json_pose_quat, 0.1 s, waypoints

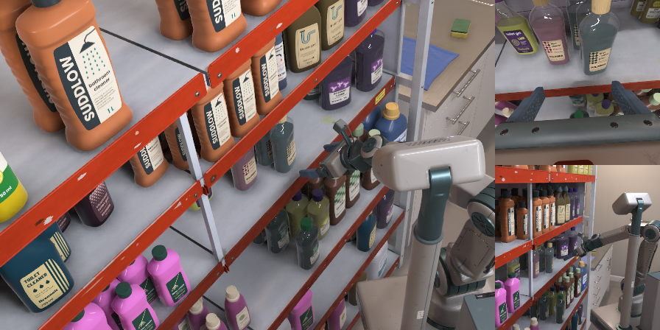R 377 279 1253, 58 58 -57, 70 -71 0, 102. Camera -696 440 2370, 70 1 -71, -10 -99 -12
{"arm": {"position": [0.377, 0.279, 1.253], "rotation": [0.178, -0.819, -0.336, -0.429], "gripper": 0.102}}

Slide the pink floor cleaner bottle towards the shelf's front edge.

{"arm": {"position": [0.384, 0.308, 1.242], "rotation": [0.193, -0.805, -0.340, -0.447]}}
